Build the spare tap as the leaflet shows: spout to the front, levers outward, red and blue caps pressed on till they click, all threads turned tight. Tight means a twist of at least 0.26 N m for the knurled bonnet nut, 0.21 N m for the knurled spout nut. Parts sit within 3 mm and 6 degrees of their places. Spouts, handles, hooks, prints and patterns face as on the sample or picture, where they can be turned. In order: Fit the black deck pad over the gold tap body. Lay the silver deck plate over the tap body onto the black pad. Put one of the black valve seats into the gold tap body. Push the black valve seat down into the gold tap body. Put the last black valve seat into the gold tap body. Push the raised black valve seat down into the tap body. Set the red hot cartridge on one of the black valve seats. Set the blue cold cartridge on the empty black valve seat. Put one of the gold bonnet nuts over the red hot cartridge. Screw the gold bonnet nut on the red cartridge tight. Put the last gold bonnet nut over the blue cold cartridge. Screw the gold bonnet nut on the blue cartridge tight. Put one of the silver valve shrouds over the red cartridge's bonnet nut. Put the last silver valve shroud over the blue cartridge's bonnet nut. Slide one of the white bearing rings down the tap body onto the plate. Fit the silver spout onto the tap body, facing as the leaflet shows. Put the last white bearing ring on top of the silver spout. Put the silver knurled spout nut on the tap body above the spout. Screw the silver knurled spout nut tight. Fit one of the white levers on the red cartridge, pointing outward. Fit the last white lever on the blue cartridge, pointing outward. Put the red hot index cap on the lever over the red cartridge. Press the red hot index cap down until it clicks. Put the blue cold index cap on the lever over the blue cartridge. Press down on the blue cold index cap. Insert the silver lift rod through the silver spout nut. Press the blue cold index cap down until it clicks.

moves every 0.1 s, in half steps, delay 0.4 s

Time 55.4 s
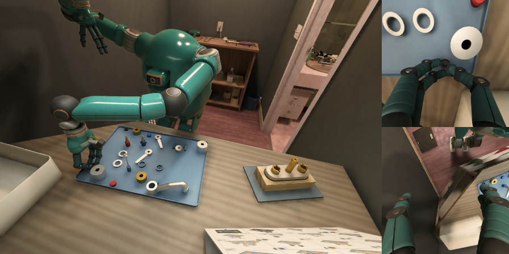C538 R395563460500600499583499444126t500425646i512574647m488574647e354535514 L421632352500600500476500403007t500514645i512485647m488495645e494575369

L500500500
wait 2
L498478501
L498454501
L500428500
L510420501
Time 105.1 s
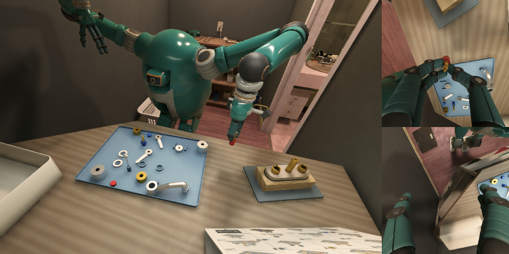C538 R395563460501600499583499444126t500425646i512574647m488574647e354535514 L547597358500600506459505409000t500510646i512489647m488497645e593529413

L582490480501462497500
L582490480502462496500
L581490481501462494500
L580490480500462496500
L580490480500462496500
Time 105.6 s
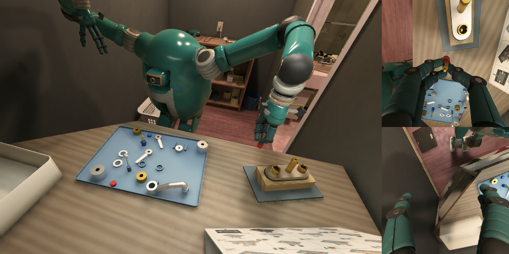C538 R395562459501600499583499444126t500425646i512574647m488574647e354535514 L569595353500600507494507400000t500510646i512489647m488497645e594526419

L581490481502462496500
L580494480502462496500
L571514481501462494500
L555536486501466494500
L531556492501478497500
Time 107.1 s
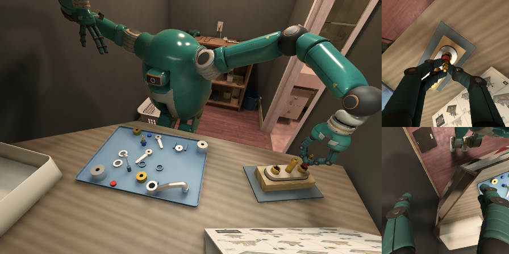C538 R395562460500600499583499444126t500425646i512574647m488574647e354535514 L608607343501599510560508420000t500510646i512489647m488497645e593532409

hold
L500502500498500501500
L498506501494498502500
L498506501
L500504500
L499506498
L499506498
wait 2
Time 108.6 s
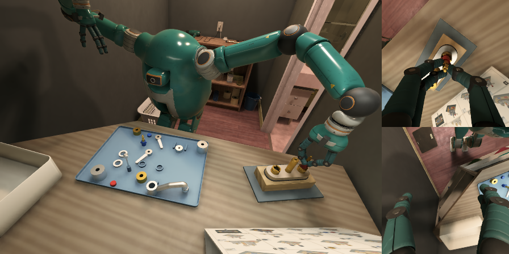C538 R395563460500600499583499444126t500425646i512574647m488574647e354535514 L607609343500600507560506420000t500510645i512489647m488497645e593532410

hold
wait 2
L502516499
L502520499501500502500
L499524498502500503500
L499526498
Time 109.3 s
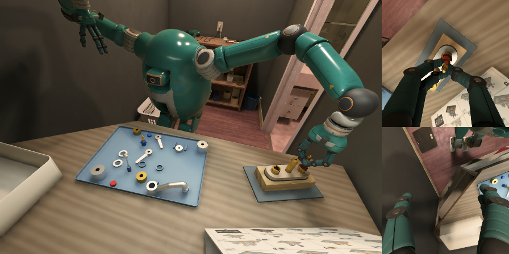C538 R395563460501600499583499444126t500425646i512574647m488574647e354535514 L607609343500600507560506420000t500508645i512489647m488500644e593532410

L502526499
L502526499504502502500
L502526499
L499526498502500503500
hold
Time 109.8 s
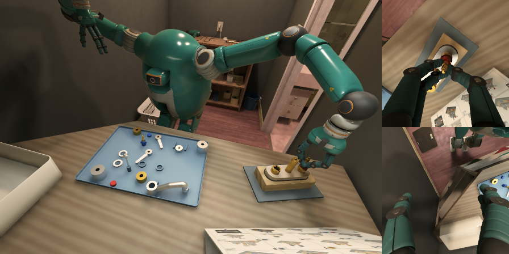C538 R395563460501600499583499444126t500425646i512574647m488574647e354535514 L607611343499600508561507421000t500508645i512489646m488500644e593533409

Lt500489495i500512496
hold
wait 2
L500510500
L500502500t500492496i500510497m500503499
L498502501t500497499i500503499m500501500
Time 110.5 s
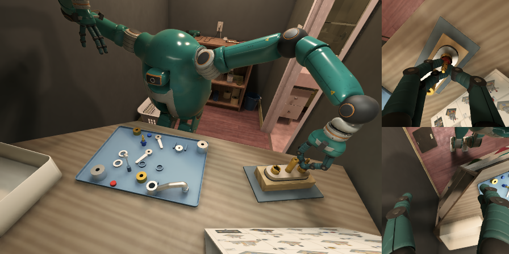C538 R395563460501600499583499444126t500425646i512574647m488574647e354535514 L608613343498600509560508421000t500508644i512489646m488500644e593534407

L498502501500500500500t500501500i500500499m500499500
Lt500502500i500498500m500498500
Lt500503500i500497500m500496500
L500502500t500504500i500496500m500495500
Lt500507501i500495500m500489502
Lt500507501i500498500m500490502
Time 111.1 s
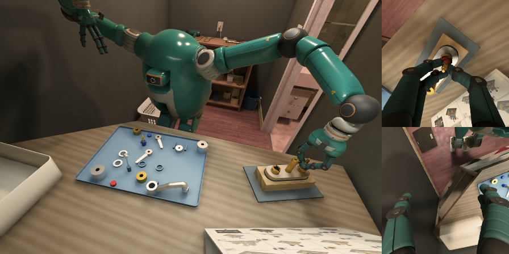C538 R395562460500600499583499444126t500425646i512574647m488574647e354535514 L608613343498600509560509421000t500509645i512487646m488499644e593533407

Lt500504501i500501500m500491502
Lt500501500
Li500501500
hold
Lm500499500
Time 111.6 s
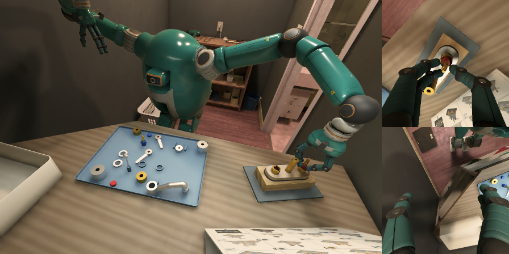C538 R395562460500600499583499444126t500425646i512574647m488574647e354535514 L608613343498600510560509421014t500517645i512483647m488488646e592534407

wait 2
L500478500
L500454500t500502500i500498500m500498500
L498430501500502500500
L488422503500506500500i500499500
L455442512500518500500e503482527
L421474522501528502500e505482534
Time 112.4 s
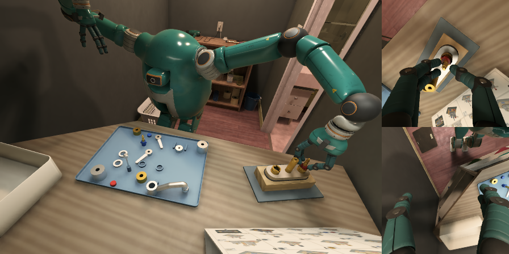C538 R395563459500600499583499444126t500425646i512574647m488574647e354535514 L608610342498600509560509421016t500517645i512484647m488484646e592533408

L401496528499534503500
L397510528499534503500
L395516529501534502500
L395516529499534503500
L395516529499534503500e504504502
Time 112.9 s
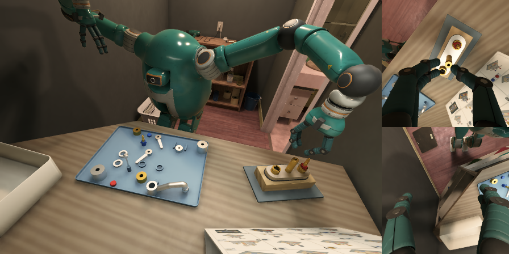C538 R395562460500600499583499444126t500425646i512574647m488574647e354535514 L596596346499600510547509412019t500519645i512483647m488483646e593528414

L395514529499534503500
L395514529499534503500
L395516529500534504500
L395516529500534504500
L395514529499532503500
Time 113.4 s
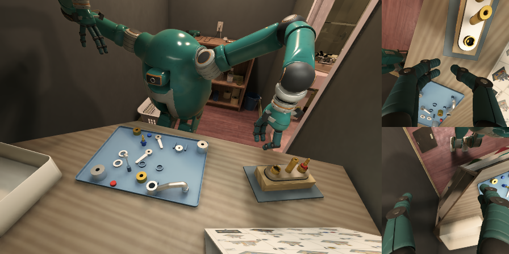C538 R395563460500600499583499444126t500425646i512574647m488574647e354535514 L567600354501600509516509402019t500519645i512483647m488483646e593526418

L395514529499532503500
L395516529499534503500
L395516529498534504500
L395514529498534504500
L395514529499534503500
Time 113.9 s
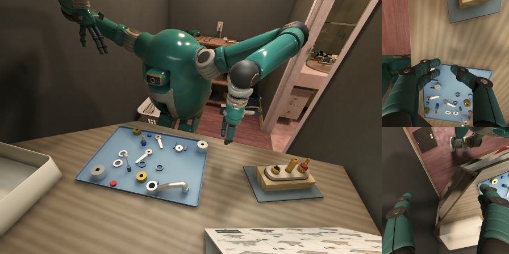C538 R395563460500600499583499444126t500425646i512574647m488574647e354535514 L538603363501600508484508402019t500519645i512483647m488483646e592530410

L393516530498534501500e437574405
L393516530497532502500e421566413
L393514530498532504500e407558422
L396514531499534503500
L396514531497534502500
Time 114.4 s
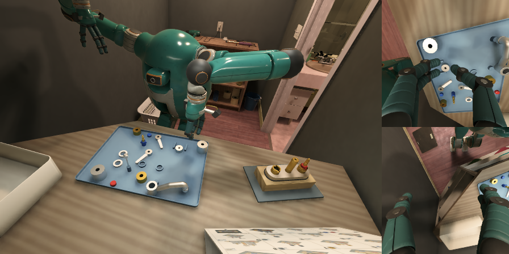C538 R395563460500600499583499444126t500425646i512574647m488574647e354535514 L510607371501600506453506412019t500519645i512483647m488483646e584545388

L395518529497534502500
L397516528497532502500
L409516528497528502500
L425516524497526502500
L450522515498520501500
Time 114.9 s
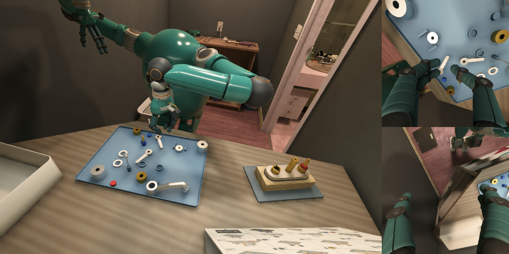C538 R395563460500600499583499444126t500425646i512574647m488574647e354535514 L481611379501600502428502431019t500519645i512483647m488483646e557561367

L474528507501512502500
L489520502
hold
L500500500498500501500
hold
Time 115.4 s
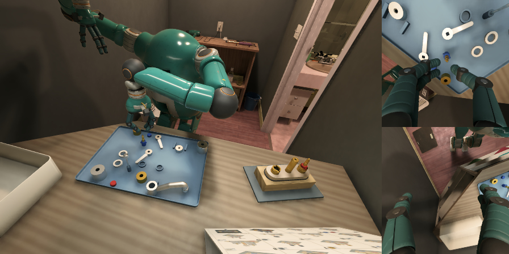C538 R395563460500600499583499444126t500425646i512574647m488574647e354535514 L461617385501600500413501450019t500519645i512483647m488483646e532569362

hold
L503514501
L503530501
L503538501500502500500
L500538500
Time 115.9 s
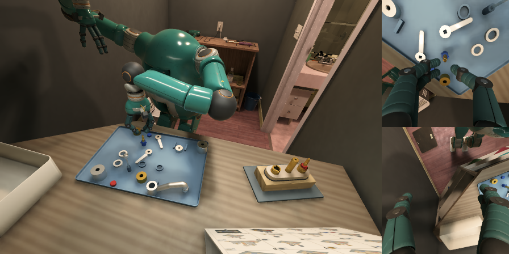C538 R395563460500600499583499444126t500425646i512574647m488574647e354535514 L461618385500600500413500451019t500519645i512483647m488483646e531571362

L500532500
L500524500
hold
L500502500
Lt500496500i500504500m500504500
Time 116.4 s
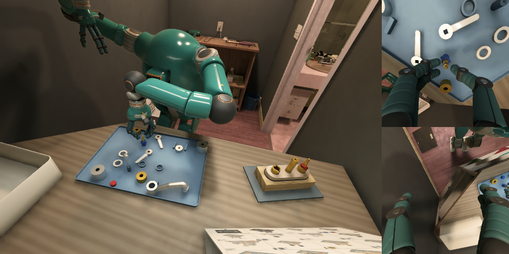C538 R395563460500600499583499444126t500425646i512574647m488574647e354535514 L461627385500600500412500452019t500519645i512483647m488483646e532575362

Li500505500
Lt500496500i500505500m500504500
Lt500496500i500505500m500505500
Lt500496500i500505500
Lt500496500i500505500m500505500
Lt500501500i500501500m500505500
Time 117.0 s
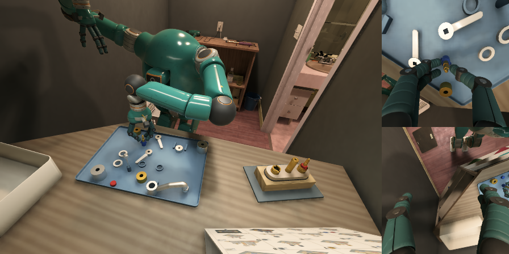C538 R395563460500600499583499444126t500425646i512574647m488574647e354535514 L461629385500600500413500452014t500516645i512485647m488485646e532576362

Lt500501500m500505500
Li500500499m500505500
Lt500495498i500504498m500501499
Lt500494498i500505499m500501499
L500496500i500505499
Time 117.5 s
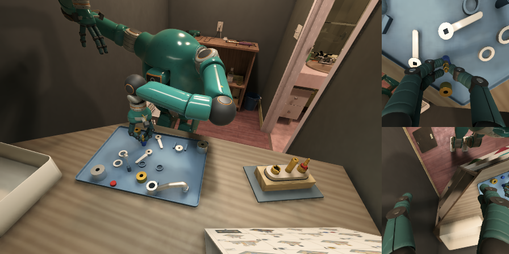C538 R395563460500600499583499444126t500425646i512574647m488574647e354535514 L461629385500600500413500452006t500513646i512489647m488491647e532576362

L500490500
L500480500i500506498
L500474500
L500476500
L500482500
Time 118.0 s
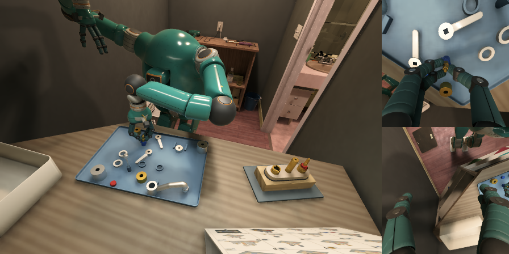C538 R395563460500600499583499444126t500425646i512574647m488574647e354535514 L461628385500600500413500452002t500511645i512489647m488495646e532576362

L500488500
hold
hold
hold
hold
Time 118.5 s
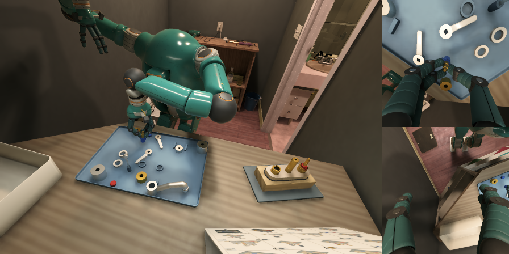C538 R395563460500600499583499444126t500425646i512574647m488574647e354535514 L461623385500600500413500452002t500511645i512490647m488495646e532573362

L511484498500492500500
L525468491500482500500
L552466481500474500500
L574474474502470499500e583466511
L587478468502466499500e603462520
L592478465503464501500e606460532
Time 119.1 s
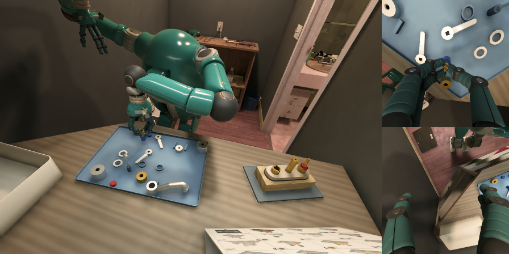C538 R395563459501600499583499444126t500425646i512574647m488574647e354535514 L463620385500600500415500448002t500511645i512490647m488495646e533572362

L594480466502462499500
L594478466502462499500
L594478466502464499500
L594478466503464498500
L594478466503462498500
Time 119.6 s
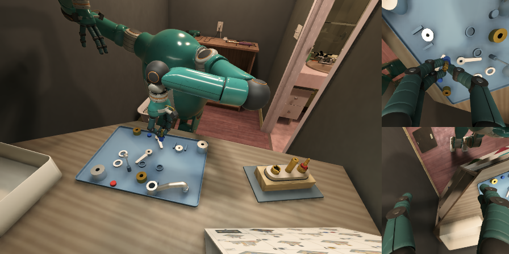C538 R395563459501600499583499444126t500425646i512574647m488574647e354535514 L484613376500600501435500424002t500511645i512490647m488495646e555563366

L593478464502462499500
L594478466502464499500
L594478466503464498500
L594478466502462496500
L594478466502462496500
